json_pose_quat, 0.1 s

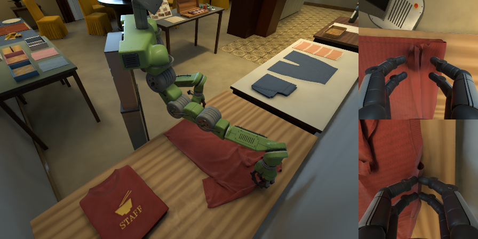R 483 -652 852, 4 -6 -100, 34 -94 7, 0, tips 19 -7 144, 18 7 144, -18 7 144, -18 -8 144. L 317 -98 870, 0 0 -100, 85 53 0, 45, tips 18 30 147, 18 -31 147, -18 -31 147, -18 30 147. Base. Camera 20 -947 1694, 14 69 -71, 98 -21 -2
{"right": {"position": [0.483, -0.652, 0.852], "rotation": [0.031, 0.984, 0.174, 0.015], "gripper": 0.000, "thumb": [0.019, -0.007, 0.144], "index": [0.018, 0.007, 0.144], "middle": [-0.018, 0.007, 0.144], "ring": [-0.018, -0.008, 0.144]}, "left": {"position": [0.317, -0.098, 0.870], "rotation": [0.002, 0.482, 0.876, 0.000], "gripper": 0.045, "thumb": [0.018, 0.030, 0.147], "index": [0.018, -0.031, 0.147], "middle": [-0.018, -0.031, 0.147], "ring": [-0.018, 0.030, 0.147]}, "base": [0.000, 0.000, 0.000]}

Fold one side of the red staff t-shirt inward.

{"right": {"position": [0.484, -0.655, 0.851], "rotation": [0.038, 0.984, 0.174, 0.017], "thumb": [0.019, 0.019, 0.127], "index": [0.018, -0.029, 0.118], "middle": [-0.018, -0.030, 0.116], "ring": [-0.018, 0.030, 0.116]}, "left": {"rotation": [0.002, 0.482, 0.876, -0.001], "ring": [-0.018, 0.031, 0.147]}}
